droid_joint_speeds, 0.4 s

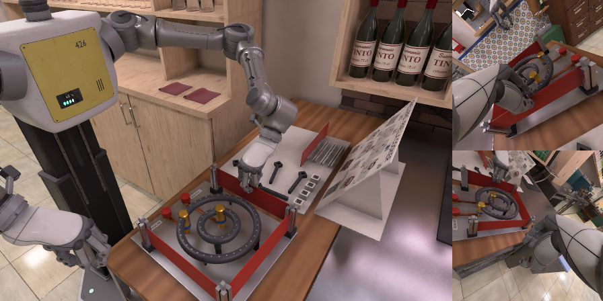R joints 41 97 -63 141 51 -37 43, 487 -322 220, 0 0 -100, 85 53 0, 32, tips 15 27 134, 26 76 135, 7 75 135, -11 43 71. L joints 71 49 -79 91 119 -50 -61, 625 101 119, -2 -7 -100, 17 98 -8, 0, tips 17 -42 134, 26 -57 135, 7 -57 135, -11 -47 60. Torso joints 863. Base. Camera 895 -445 676, -43 69 -58, 86 50 -5

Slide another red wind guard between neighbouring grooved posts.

[0.00, 0.00, 0.00, 0.00, 0.00, 0.00, 0.00, 0.68, 0.000, 0.000, 0.000, 0.000, 0.000, 0.000, 0.000, 0.000, 0.000, 0.000, 0.000, 0.000, -0.06, -0.04, 0.00, -0.06, -0.03, 0.01, -0.05, 1.00, 0.002, 0.000, 0.001, 0.000, 0.000, 0.000, 0.000, 0.000, 0.000, 0.000, 0.000, 0.000, 0.001, 0.000, 0.000, 0.000]
